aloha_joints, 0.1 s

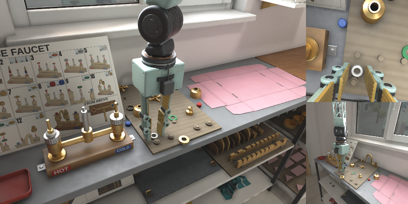R joints -31 52 121 -2 7 33, 578 328 820, 0 0 -100, 0 -100 0, 36. Torso joints 231. Camera 109 617 1303, 71 -42 -56, -48 -87 5
[-0.540, 0.913, 2.115, -0.027, 0.117, 0.569, 0.21, 0.231]

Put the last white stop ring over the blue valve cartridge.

[-0.540, 0.920, 2.116, -0.030, 0.106, 0.572, 0.21, 0.231]
